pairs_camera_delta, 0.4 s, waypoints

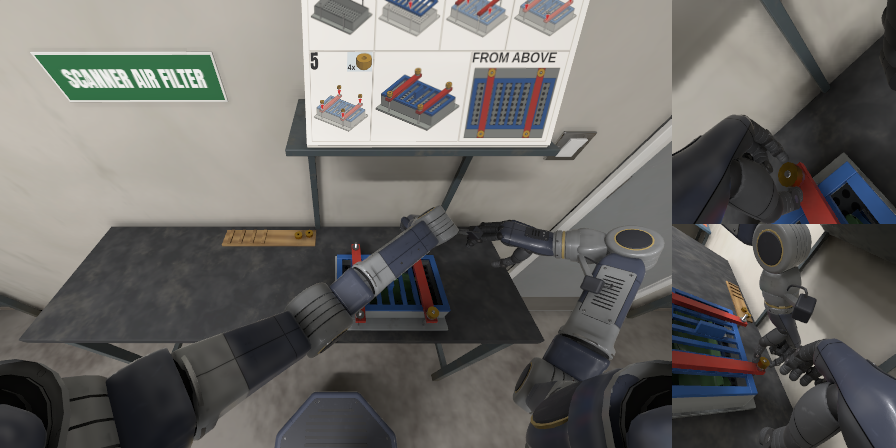R 376 75 603, -31 45 84, -76 -65 7, 65, tips 15 7 124, 21 86 126, 4 87 125, -12 87 122, -28 89 109. L 241 58 725, 0 66 75, -15 74 -65, 18, tips 15 -24 124, 15 -70 126, 6 -44 74, -10 -40 66, -22 -39 59. Base. Head 0 49. Camera 685, 0 -66 -75

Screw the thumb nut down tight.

R: position x=+0 y=+0 z=+0 grip=-1 thumb thumb_x=+0 thumb_y=+0 thumb_z=+0 index index_x=+0 index_y=+0 index_z=+0 middle middle_x=+0 middle_y=+0 middle_z=+0 ring ring_x=+0 ring_y=+0 ring_z=+0 little little_x=+0 little_y=+0 little_z=+0 | L: position x=+0 y=+0 z=+0 rotation rx=+0.0 ry=+0.0 rz=+0.1 grip=-8 thumb thumb_x=+0 thumb_y=-4 thumb_z=+0 index index_x=+0 index_y=+7 index_z=-1 middle middle_x=+0 middle_y=+0 middle_z=+0 ring ring_x=+0 ring_y=+0 ring_z=+0 little little_x=+0 little_y=+1 little_z=-1 | base forward=+0 left=+0 turn_left=+0.0
